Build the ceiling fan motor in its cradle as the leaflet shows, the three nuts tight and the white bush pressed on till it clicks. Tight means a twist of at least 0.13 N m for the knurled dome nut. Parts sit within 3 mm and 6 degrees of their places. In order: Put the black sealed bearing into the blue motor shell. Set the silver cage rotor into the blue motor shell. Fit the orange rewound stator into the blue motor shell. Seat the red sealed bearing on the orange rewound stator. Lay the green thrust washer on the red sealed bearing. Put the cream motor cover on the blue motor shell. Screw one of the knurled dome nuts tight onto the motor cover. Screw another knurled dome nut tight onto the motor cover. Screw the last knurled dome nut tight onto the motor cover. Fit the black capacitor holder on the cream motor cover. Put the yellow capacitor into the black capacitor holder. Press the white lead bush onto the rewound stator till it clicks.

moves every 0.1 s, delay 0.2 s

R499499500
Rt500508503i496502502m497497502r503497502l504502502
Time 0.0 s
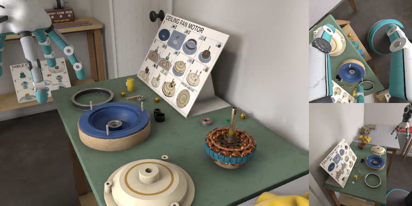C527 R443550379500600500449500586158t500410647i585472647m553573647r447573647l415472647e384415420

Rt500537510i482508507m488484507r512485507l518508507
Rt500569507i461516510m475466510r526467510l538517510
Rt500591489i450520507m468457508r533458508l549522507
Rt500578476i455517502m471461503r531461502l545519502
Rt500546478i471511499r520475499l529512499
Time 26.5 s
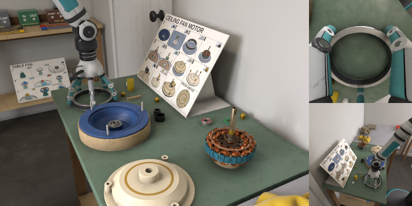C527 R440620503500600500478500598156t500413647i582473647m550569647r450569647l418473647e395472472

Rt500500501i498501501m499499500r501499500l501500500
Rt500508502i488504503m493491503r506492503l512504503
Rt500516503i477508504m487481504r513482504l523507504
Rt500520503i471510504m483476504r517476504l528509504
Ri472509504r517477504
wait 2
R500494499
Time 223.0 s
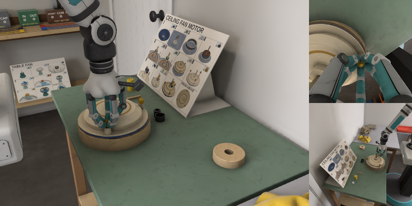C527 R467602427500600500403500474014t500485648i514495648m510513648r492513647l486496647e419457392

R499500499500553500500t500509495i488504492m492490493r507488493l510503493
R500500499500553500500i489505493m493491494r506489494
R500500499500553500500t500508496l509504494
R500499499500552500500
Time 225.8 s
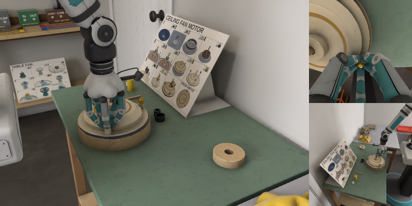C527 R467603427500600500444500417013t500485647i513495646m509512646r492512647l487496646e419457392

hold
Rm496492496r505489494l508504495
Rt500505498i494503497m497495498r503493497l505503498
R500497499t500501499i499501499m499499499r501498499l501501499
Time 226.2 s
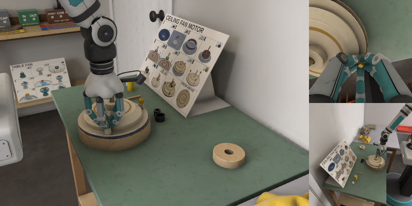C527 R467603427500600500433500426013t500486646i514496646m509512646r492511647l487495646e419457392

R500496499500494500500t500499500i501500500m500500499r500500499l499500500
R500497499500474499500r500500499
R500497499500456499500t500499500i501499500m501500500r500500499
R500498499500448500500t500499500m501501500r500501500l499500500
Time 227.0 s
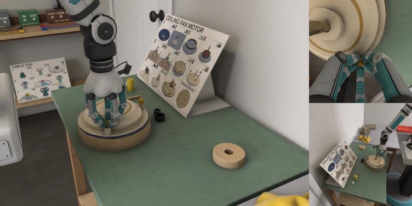C527 R467602427500600500513500401019t500482647i516495646m511514646r490514647l484494646e418457391

R500499499500447500500l499500501
R500499499500448500500
R500499498500448500500
R499500498500447500500
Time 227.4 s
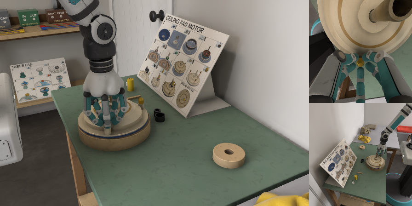C527 R467602427500600500574500432023t500480647i519494646m512516646r488516647l482494646e418457391

R500500499500447500500
R500499499500448501500
R500499499500448501500
R500500499500447500500
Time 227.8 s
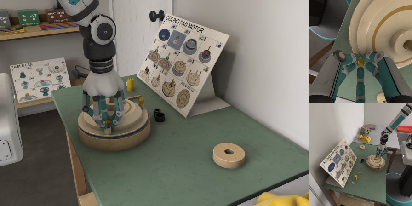C527 R467602427500600500599500515024t500480647i519494646m512516646r488516647l481494647e418457391

R500500499500447500500
R500499499500448500500
R500499499501448500500
R499499499501447500500
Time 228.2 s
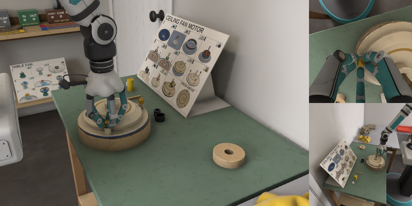C527 R467602427500600500558500581024t500480647i519494646m512516646r488516647l481494647e418457391

R499499499500447500500
R500499499500447500500
R500500499500448500500
R500500499500448500500
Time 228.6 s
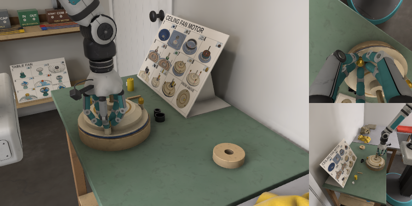C527 R467602427500600500492500600024t500480647i519494646m512516646r488516647l481494647e418457391

R500499499500447500500
R500499499500447500500
R500499499501448500500
R499499499501448500500
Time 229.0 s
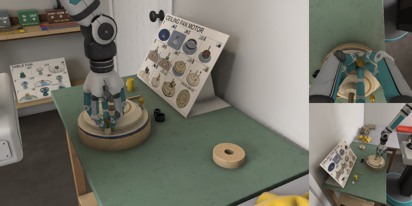C527 R467602427499600499417500556024t500480647i519494646m512516646r488516647l481494647e418457391

R499500499500447499500
R500500499500449499500
R500499498500466500500
R500499498500486500500
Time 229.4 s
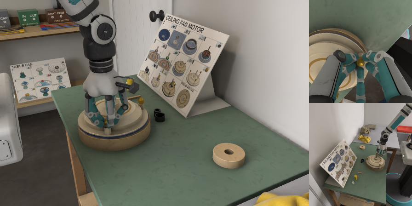C527 R467602427500600500402500480024t500480647i519494646m512516646r488516647l481494647e418457391

hold
hold
R500500499t500501500i499500500r501499500l501500500
R500502499501500501500t500505500i496501500m498497500r503496500l505502500
R500502499i495501500m497497500r503495500
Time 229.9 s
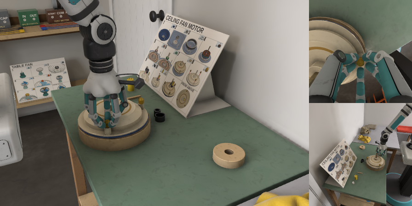C527 R467602427500600499409500460024t500480647i519494646m512516646r488516647l481494647e418457391

R500501499500504500500t500505500i495502500m497496500r503495500l505502500
R500501499500522500500t500505500i495502500m497496500r504495500l506502500
R499500499500542500500t500501499i500500499m497496500r501499499l501500499
R499500499500551500500t500503498i495502497m497497498r503496497l505501497
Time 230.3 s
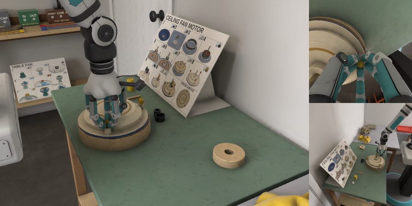C527 R467602427499600500408500460016t500484647i516495647m510514647r490513647l485495647e419457392

R499501499500553500500t500506496i490503494m494494494r505492494l510502494
R500500499500553500500t500509495i488504493m493492493r507490493l512504493
R500499499500553501500i489504494r506491494
R500499499500553501500m493493495
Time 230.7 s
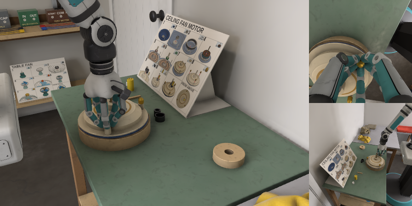C527 R467603427500600500405500531013t500485647i514495647m509512647r492511647l486496647e419457392

R499499499500552500500l511503494
R499499499500552500500i489503494
R499499499500553500500
R499499499500553500500
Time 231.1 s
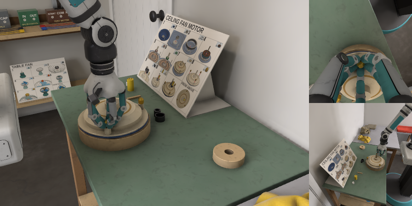C527 R467603427500600500455499589012t500486646i514496646m509511646r492511646l486496647e419457392

R499499499500552501500
R500499499500552501500
R500499499500553500500
R499499500500553500500
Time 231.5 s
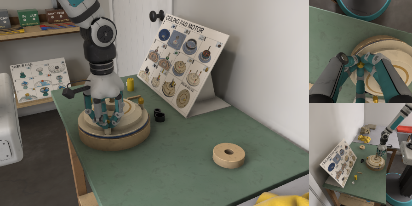C527 R467603427500600501533500594012t500486646i514496646m509512646r492511647l486496647e419457392

R500499500500553500500
R500499499500553500500
R500499499500553500500
R500499499500552500500
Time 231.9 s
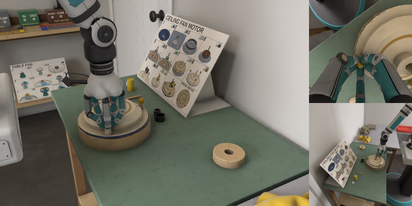C527 R467603427500600500586500551012t500486646i514496646m509512646r492511647l486496647e419457392

R500499499501552500500i489502494m492493494l512502493
R500499499501553500500
R500499499500553500500
R500499499500552501500
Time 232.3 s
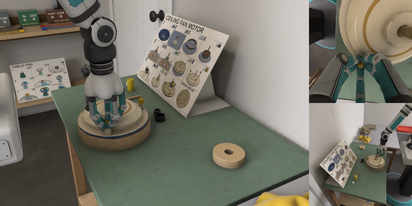C527 R467603427500600500594500465012t500486646i514496646m509512646r492511647l486496647e419457392

R499499499500552500500
R499499499500553500500
R500499499500553500500
R500499499500553500500i489501495l511504494
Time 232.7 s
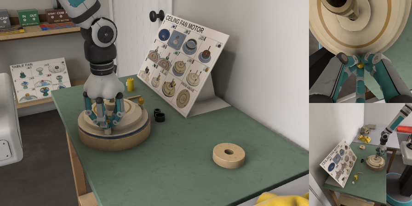C527 R467603427500600500540500408012t500486646i514496646m509512646r492511646l487495647e419457392

R500499499500552500500
R500499499500552500500
R500499499500539500500
R500499499500518500500
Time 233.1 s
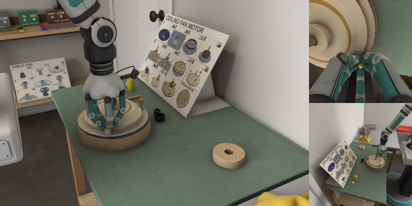C527 R467603427500600500463500407012t500486646i514495647m509512646r492511647l486496647e419457392

hold
hold
R499497499t500505497i492501496m494496496r504494496l509502495
R499495499500496500500t500502499i498500499m498499499r501498499l503501499
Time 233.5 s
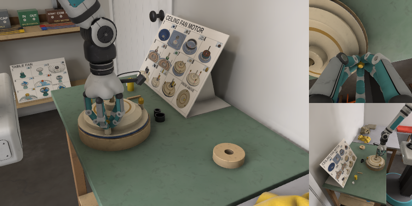C527 R467603427500600500432500426012t500486646i514495647m509512646r492511647l486496647e419457392

R500496499500478500500t500499500i500500499m500501500r500501500l499500500
R500496499500459500500i500500499r500501500
R500497499501450500500t500499500i500500499m501500500r500501500
R500499499501449500500t500499500i501499500m501500500l499500500
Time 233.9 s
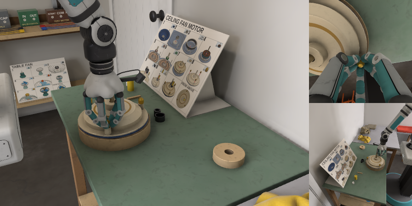C527 R467603427500600500438500422014t500485647i515495647m509513646r491512647l486495647e419457392

R500500499500449500500t500497500i503499500m503502500r499502499l496499500
R499500499500448500500i503499500m503503499r498503499
R499499499500448500500m502502499
R500499498501448500500t500499500i502499500m500501500l498499500
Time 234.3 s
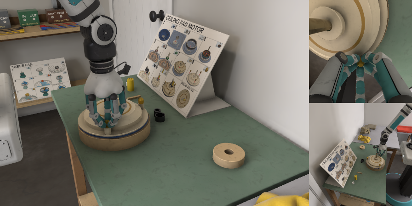C527 R467602427500600500516500401017t500483647i516495646m510514646r490513647l484495647e419457392

R500499499501449500500t500499500
R500500499500449499500t500499500i501500500
R500500499500448499500m500500501
R500499499500448500500
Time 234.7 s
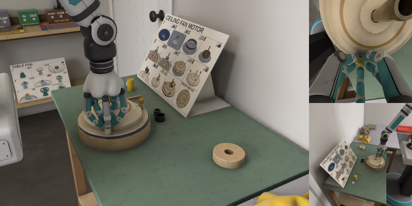C527 R467602427499600501581501442023t500481647i518494646m512516646r488516646l481494647e418457391

R500499499500449500500
R500499499500449500500
R499499499500448500500
R499499499501448500500
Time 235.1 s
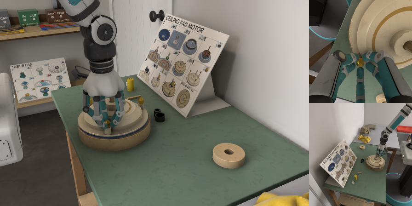C527 R467602427500600500599500516023t500481647i519494646m512516647r488516646l481494647e418457392

R500499499501449500500
R501500498500449500500
R500500499500448500500
R500499499500448499500
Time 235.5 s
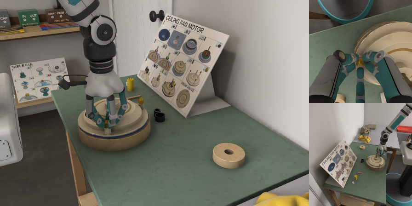C527 R467602427499600501559499581023t500481647i519494646m512516647r488516646l481494647e418457391

R500499499500449499500
R499500499500449500500
R499500499500448500500
R500499499501448500500
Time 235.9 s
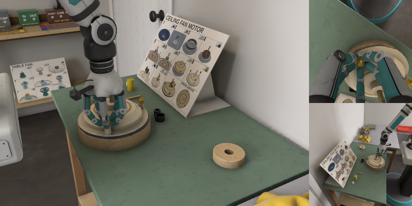C527 R467602427500600500494500600023t500481647i519494646m512516647r488516646l481494647e418457391

R500499499501449500500
R500499499500449499500
R500499499500448499500
R500499498500448500500
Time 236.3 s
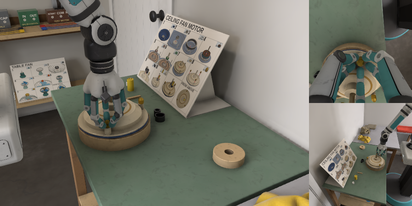C527 R467602427499600501419499559023t500481647i519494646m512516647r488516646l481494647e419457392

R500500498500449500500
R500500499501452500500
R499499499501470500500
R500499499
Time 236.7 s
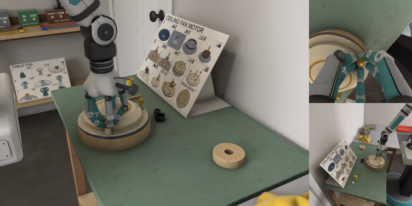C527 R467602427499600500400499495023t500481647i519494646m512516647r488516646l481494647e419457392

hold
R500500499500500500500
Rt500502500i499500500m499498500r501499500l502501500
Rt500505500i496501500m497496500r503497500l505502500
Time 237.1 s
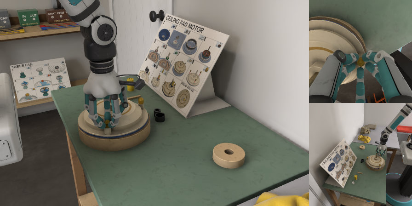C527 R467602427499600500408500460023t500481647i519494646m512516647r488516646l481494647e419457392

R499501498t500505500m497496500
Rt500505500i496502500m496495500r503496500l506502500
R500501498499504499500t500501500i495502500m496495500r503496500l506502500
R500501499499522499500t500500499m499499499r503496500l504501499
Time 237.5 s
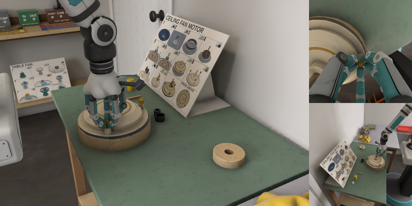C527 R467602427500600500409500460016t500484647i516495647m509513647r490514647l485495647e419457392

R499501499500542500500t500504498i497501498m497496497r502497498l506501497
R500501499501551500500t500508496i493503495m494492494r504493495l510502494
R500501499500553500500t500510495i490504493m492490493r506491493l513503492
R500500499500553500500t500508496
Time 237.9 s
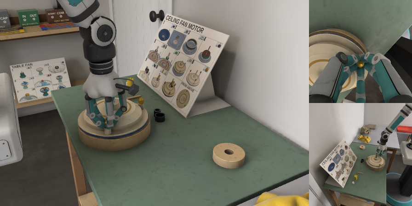C527 R467603427500600500400500501014t500485647i514495647m509511647r492512647l486496648e419457392

R499500499500553500500l512502493
R499500498500553500500
R500500498500552500500l512501493
R500500499500552500500
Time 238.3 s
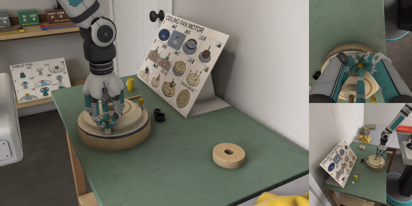C527 R467603427500600500431500572012t500486646i514495646m508511647r492512646l486497647e419457392

R500499499500553500500
R500499498501553500500
R499500499501552500500
R499500499500552500500
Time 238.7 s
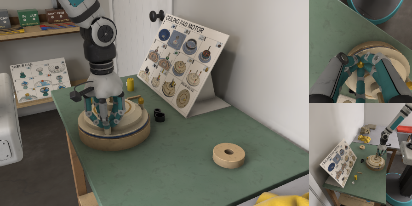C527 R467603427500600500494500600012t500486646i514495646m508511647r492512646l486497647e419457392

R500499498500553500500
R500499498500553500500
R499500499500553500500
R499499499500553500500
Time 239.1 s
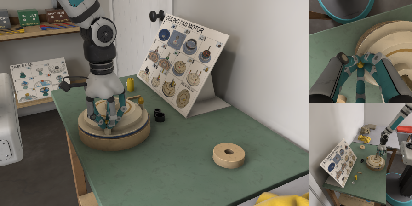C527 R467603427500600500574500567012t500486646i514495646m508511647r492512646l486497647e419457392

R500499498501552500500
R500500498501552500500i491504495m492492494r505491494l513500494
R500499499500553500500
R500499499500553500500
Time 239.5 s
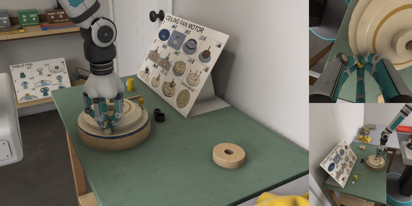C527 R467603427500600500600500504012t500486646i514495646m509511647r492512646l487496647e419457392

R499500499500553500500
R499499499500553500500
R500499499500552500500
R500500499500552500500
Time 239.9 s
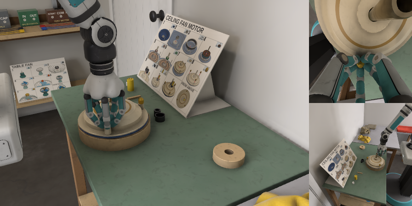C527 R467603427500600500565500424012t500486647i514495646m508511647r491512646l487496647e419457392

R500500499500553499500
R500499499500553499500
R500499499500552500500
R500500499500552500500
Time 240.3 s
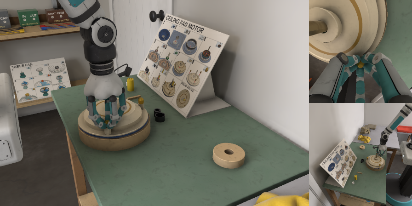C527 R467603427500600500501500400012t500486647i514495646m508511647r491511646l487496647e419457392

R500500499500539500500
R500499499500518500500
hold
hold
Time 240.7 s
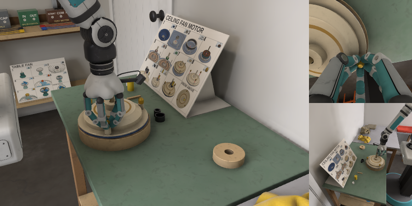C527 R467603427500600500434500425012t500486647i514495646m508511647r491511646l487496647e420457392

R500498499t500505497i494503496m495494495r505494496l509501495
R500496499500496500500t500501499i498501499m498498499r501498499l503500499
R500496499500478500500t500499500i501500500m500501500r499500500l499500500
R500497499501459500500r499501500
R500498499501450500500t500499500i501499500m501500500
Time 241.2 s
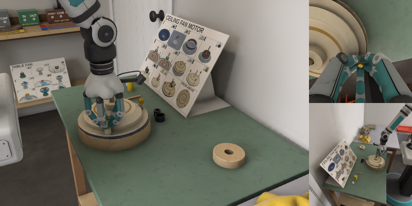C527 R467603427500600499434499425013t500485647i514495646m508512647r491512646l486496647e419457392

R500499498500448500500i501499500l499500500
R499499498500448500500t500497500i503499500m503501499r499503500l497499499
R499499499500449500500t500497500i504499500m502502499r498503500l496499499
R500499499500449500500i503499500l497499500
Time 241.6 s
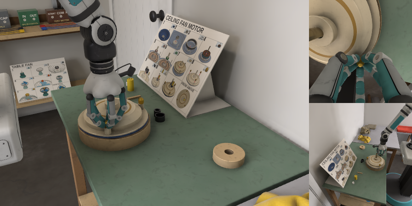C527 R467602427500600500498500400016t500484647i516495646m509513647r490513646l484495648e419457392

R500499499500448500500t500498500i501500500m502503500r499501500l497499500
R500500499500448500500m501502500l499500500
R500500499500448500500m501501500r500501500
R500499499500449500500
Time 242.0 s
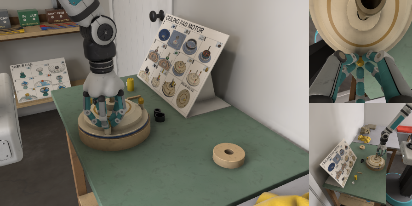C527 R467602427500600500569500428022t500481647i519494646m511515646r488515646l481494647e418457392

R500499499500449500500
R499499498500448500500i501500500
R499499499500448501500
R500499499500449501500
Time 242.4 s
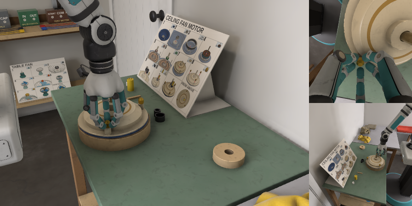C527 R467602427501600500600499497024t500480647i518494646m512516646r488516646l481494647e418457392

R500500499500449500500
R500500499500448500500
R500499499500448500500
R500499499500448500500
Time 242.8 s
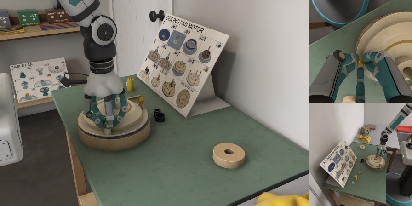C527 R467602427500600500573500568024t500480647i519494646m512516646r488516646l481494647e419457392

R499499499500448500500
R499500499500449500500
R500500499500449500500
R500499499500448500500
